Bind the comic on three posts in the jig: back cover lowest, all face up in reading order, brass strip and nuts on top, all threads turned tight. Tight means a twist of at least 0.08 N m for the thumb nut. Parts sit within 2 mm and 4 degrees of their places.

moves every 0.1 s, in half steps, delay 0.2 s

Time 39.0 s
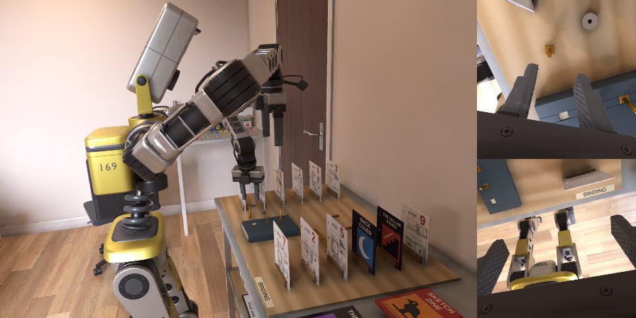C516 R522554482500600500517500402110e498513415 L506629560506599515595500468040e478545612

hold
hold
hold
L501510502500500500480
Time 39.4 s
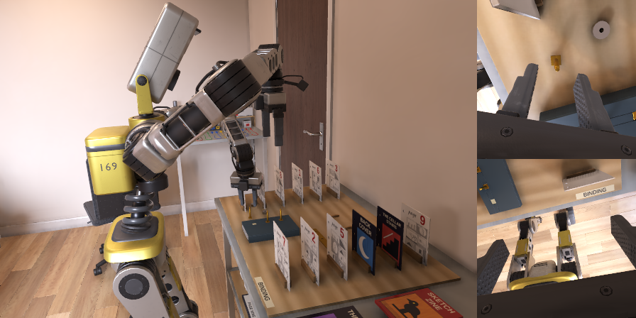C516 R522554482500600500517500402110e498512415 L505634561505598517595500468040e479547612

L502522506
L502530506
L502532506
L501526504
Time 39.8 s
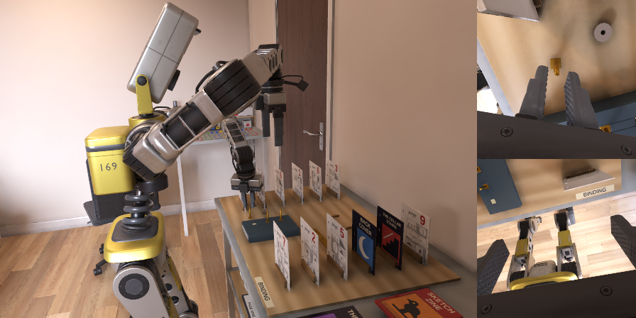C516 R522554482500600500517500402110e498512415 L506638562505598516595500468020e479550612

L499520503
L501510502
hold
hold
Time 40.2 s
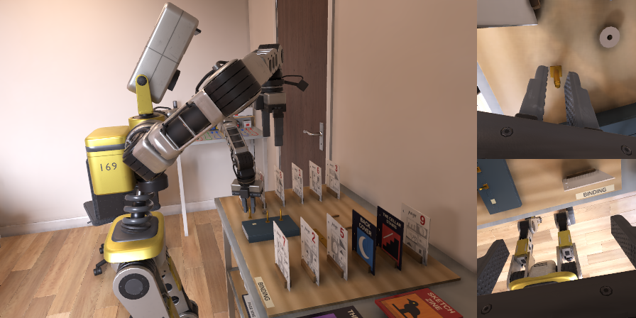C516 R522554482500600500517500402110e498512415 L506643563505598517595500468020e479552611

L500500500500500500480
hold
hold
hold
L500498500
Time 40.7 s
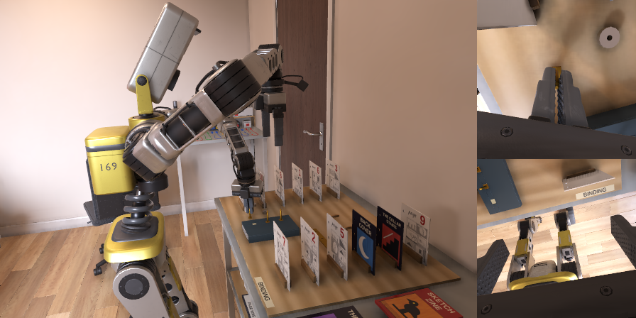C516 R522554482500600500517500402110e498512415 L506643563505598516595500468005e479552611

L499484498
L499464496
L500444486500498500500
L499434474500496500500e506464491
